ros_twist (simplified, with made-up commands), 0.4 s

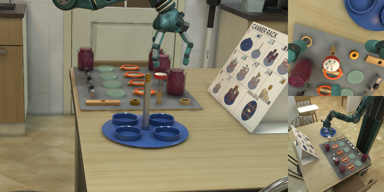R 438 -257 170, -1 0 -100, -92 39 1, 103, tips 0 -60 152, 52 30 152, -51 30 152. Base. Camera -175 -1592 509, 36 88 -30, 93 -36 5

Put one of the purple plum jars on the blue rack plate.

twist: {linear: {x: 0.167, y: 0.213, z: -0.053}, angular: {x: 0.00, y: -0.01, z: 0.62}}
gripper: {position: 0.104}
thumb: {thumb_x: 0.000, thumb_y: 0.000, thumb_z: 0.000}
index: {index_x: 0.000, index_y: 0.000, index_z: 0.000}
middle: {middle_x: 0.000, middle_y: 0.000, middle_z: 0.000}
cmd_vel: {linear: {x: 0.000, y: 0.000}, angular: {z: 0.000}}
